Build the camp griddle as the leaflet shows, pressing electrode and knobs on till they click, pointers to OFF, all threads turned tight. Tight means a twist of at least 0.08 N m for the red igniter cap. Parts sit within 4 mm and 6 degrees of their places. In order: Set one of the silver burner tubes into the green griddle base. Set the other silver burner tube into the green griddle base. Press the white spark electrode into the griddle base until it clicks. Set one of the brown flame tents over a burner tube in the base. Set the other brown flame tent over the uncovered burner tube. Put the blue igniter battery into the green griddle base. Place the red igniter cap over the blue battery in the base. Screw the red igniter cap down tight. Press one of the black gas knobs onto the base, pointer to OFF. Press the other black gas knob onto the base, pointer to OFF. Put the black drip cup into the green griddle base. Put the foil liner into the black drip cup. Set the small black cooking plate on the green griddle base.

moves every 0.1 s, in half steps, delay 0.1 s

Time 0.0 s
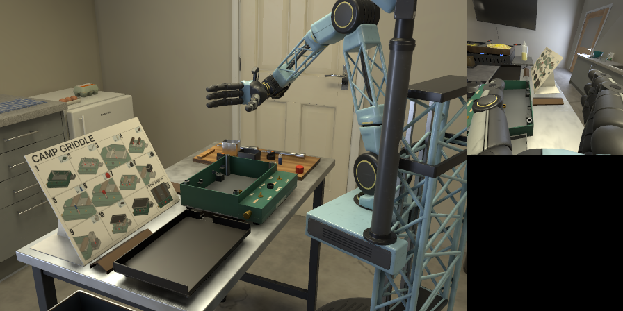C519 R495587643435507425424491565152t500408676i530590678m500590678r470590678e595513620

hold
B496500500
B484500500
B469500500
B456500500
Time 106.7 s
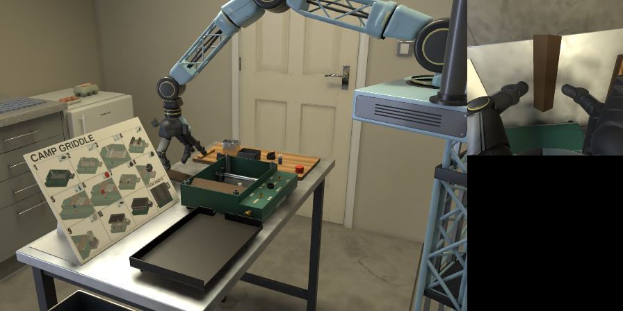C519 R445642632500600500560500580062t500456669i530625657m500542670r470625657e529495608

R500542500
R502528499
R502516499
hold
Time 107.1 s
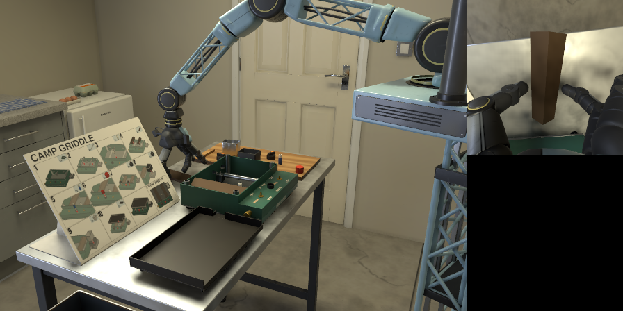C519 R445650631500600500560500580062t500456669i530625657m500542670r470625657e527502608

R500502500
hold
hold
R500504500t500502497m500498497
R500508500t500505492m500494492
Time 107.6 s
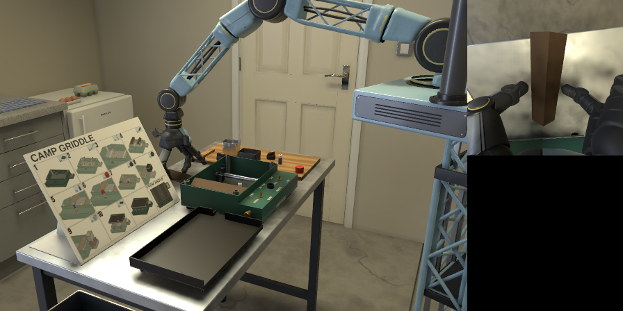C519 R445650631500600500560500580062t500456668i530625657m500542670r470625657e527503608

R500512500t500508490m500491490
R500510500t500510492m500490493
Rm500501500
Rt500502504m500499501
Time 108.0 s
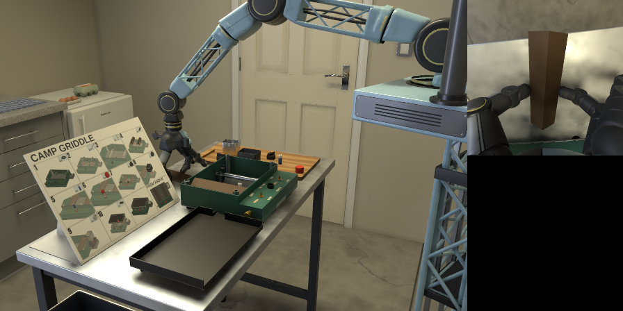C519 R445652631500600500560500580046t500464659i530625657m500534661r470625657e527505608

Rt500495508i500497502m500496499r500497502
R503500501i500496504m500493496r500496504
R503502501t500496504i500494505r500495504
Rt500502498i500492506r500493506
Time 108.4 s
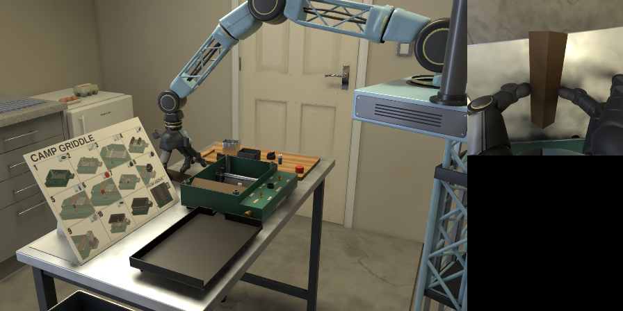C519 R445652631500600500560500580048t500461664i530622659m500533661r470622660e527504608

R500498500t500506494i500494505m500494498
R500498500t500507494i500494505m500494498r500494505
R500496500i500493504m500492498
Ri500496502
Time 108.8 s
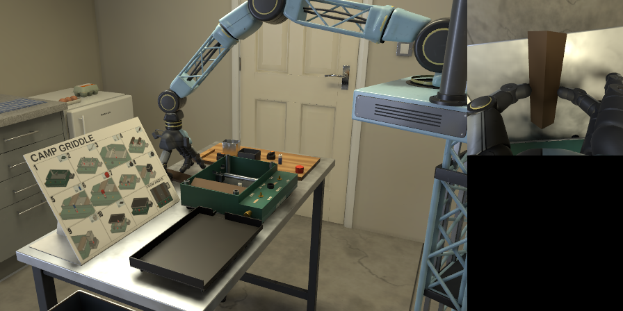C519 R445652631500600500560500580046t500463661i530615665m500532660r470615665e527504608

R500496500t500505497i500498501m500491497
Rt500506497i500494503m500490496
R500494500
R500492500t500507497i500492505m500488496r500498501
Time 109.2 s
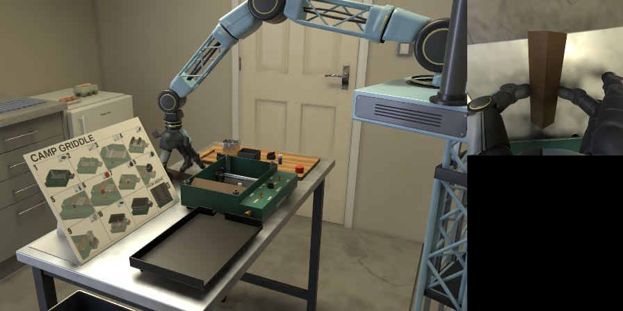C519 R445651631500600500560500580046t500463660i530608669m500532661r470613667e527504608

R500486500t500508497i500494503m500487495r500497502
R501480502i500494503m500486495r500497502
R501468502t500509497i500494503r500494504
R500460500i500495503
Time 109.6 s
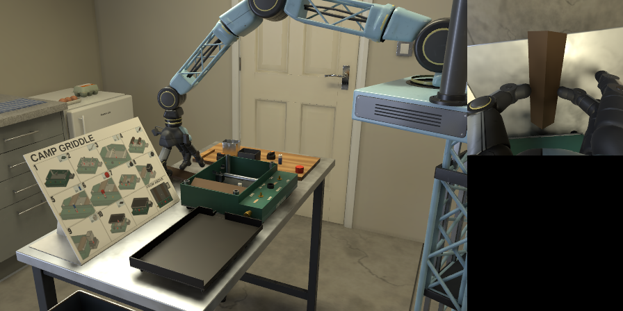C519 R445648632500600500560500580046t500463660i530600673m500532661r470610669e527502608

R502460499
R502468499
R500482500t500509496i500498501r500498501
hold
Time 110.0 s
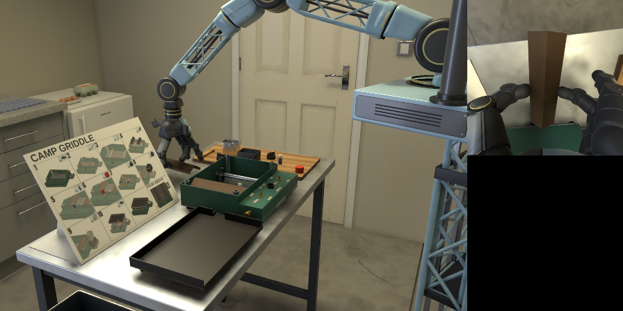C519 R445640631500600500560500580046t500463660i530596676m500532661r470606672e529495607

R500500500
Rr500498501
R501496502
R503488501r500497501
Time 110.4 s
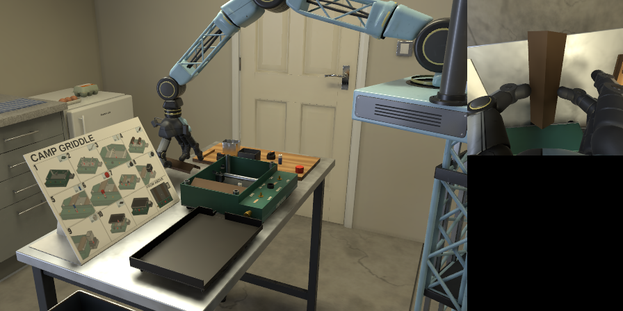C519 R445640631500600500560500580046t500463660i530595676m500532661r470603673e529495607

R503474498
R510452497500498500500r500497501
R518434491r500496502
R536428486500498500500r500495502
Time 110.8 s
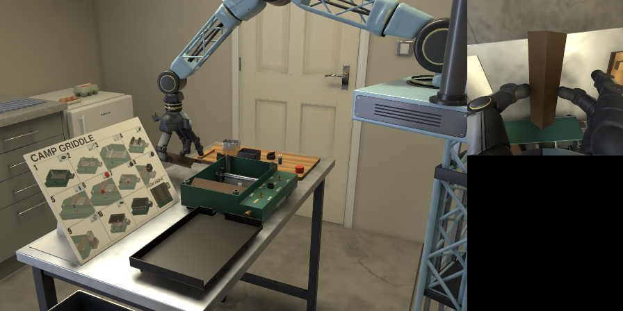C519 R446633631500600500559500581046t500463660i530595676m500532661r470600674e530490607

R552432478500496500500e538416498
R571448471499494498500
R584464466499492498500
R593482461499492498500
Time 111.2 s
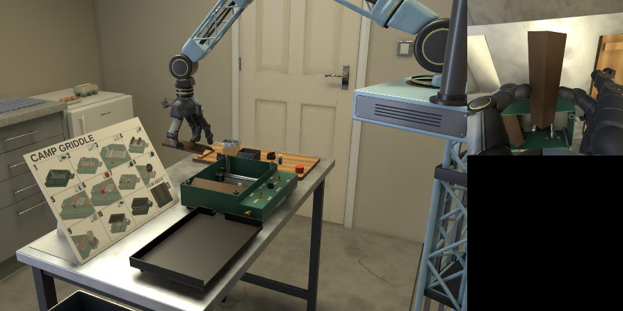C519 R459621626499600500556500583046t500463660i530595676m500532661r470595676e538473605

R596494459499492498500
R598502458499492498500
R596502459499492498500
R595504460499492498500e527460491
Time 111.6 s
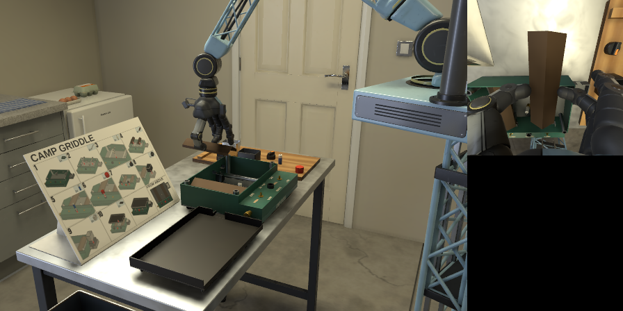C519 R479620616499600500551500586046t500463660i530595676m500532661r470595676e546459602

R588508464499494498500e524468493
R578514467499494498500e514478492
R567520472e507488491
R550526479499496498500
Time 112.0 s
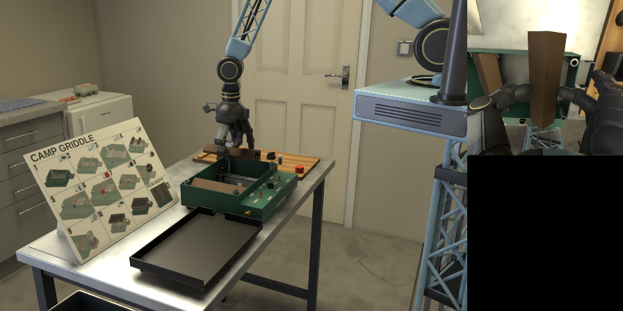C519 R497622608499600500547500588046t500463660i530595676m500532661r470595676e551451599

R536528486
R519522493
R509514495
R502506499
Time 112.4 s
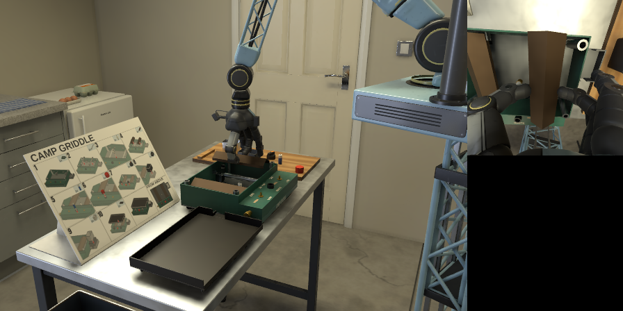C519 R504628605500600500546500589046t500463660i530595676m500532661r470595676e549452598

hold
hold
hold
R503504498
R503510498
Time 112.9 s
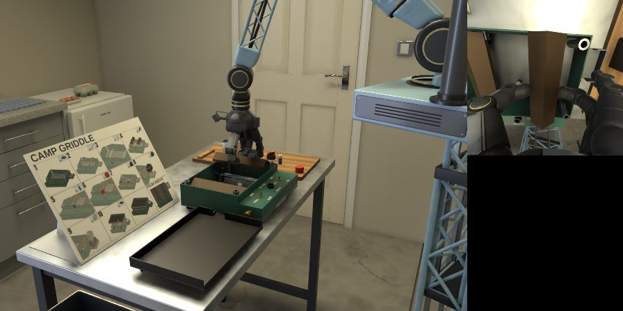C519 R504628605500600500546500589046t500463660i530595676m500532661r470595676e549453598

R504524500
R504536500
R503538498
R500530500
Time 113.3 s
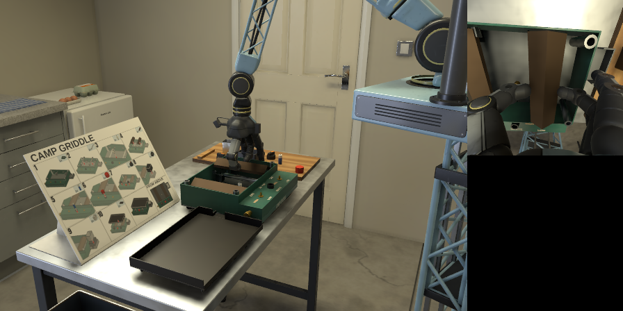C519 R504634605500600500546500589046t500463660i530595676m500532661r470595676e546456599

R502520499
R500512500
R500504500
hold
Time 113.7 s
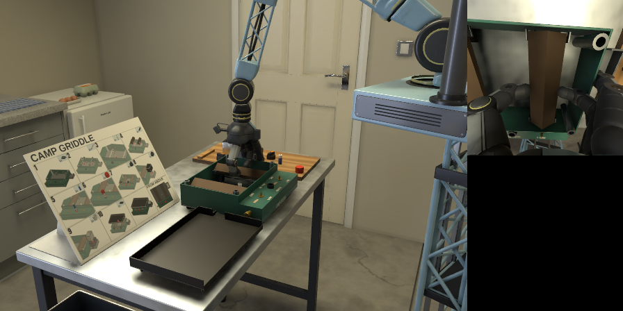C519 R504638605500600500546500589046t500463660i530595676m500532661r470595676e543460599

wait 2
Rt500507497m500490496
Rt500502499m500496499
R500498500t500500501m500501500
R500496500t500499501
Rm500502500
